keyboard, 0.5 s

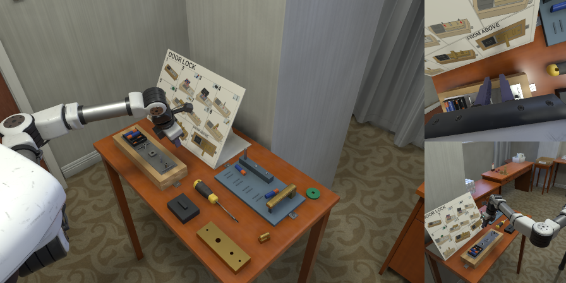R -153 758 888, 14 94 31, 60 17 -78, 19. Base. Camera 865, -2 65 76, 100 4 0

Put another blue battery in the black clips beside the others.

> d117 f3 s65 k3 e2 l2
